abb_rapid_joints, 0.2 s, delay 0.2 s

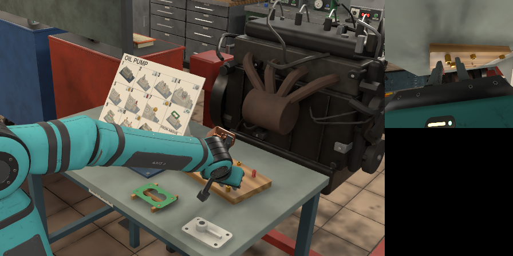R joints 4 -15 128 33 31 -47, 611 27 887, 63 24 -74, -36 93 0, 31. Camera -257 -671 1583, 64 64 -42, 71 -70 4
MoveAbsJ [3.8,-15.4,128.3,32.6,31.5,-47.3], vmax, fine, tool0;
g_MoveTo 30.5;

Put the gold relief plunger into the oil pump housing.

MoveAbsJ [3.8,-15.4,128.3,32.4,31.6,-47.1], vmax, fine, tool0;
g_MoveTo 0.0;
